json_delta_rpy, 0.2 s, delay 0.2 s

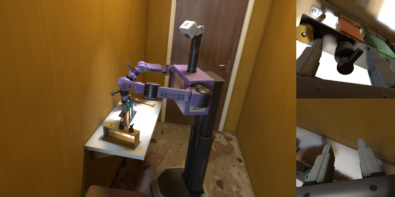R 492 -328 279, 77 16 -61, 20 -98 -1, 40. L 488 -130 149, 0 0 -100, -8 -100 0, 74. Base. Camera 581 1222 879, -18 -89 -43, -98 17 5

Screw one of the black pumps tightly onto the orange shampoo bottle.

{"left": {"grip": 0.00}}
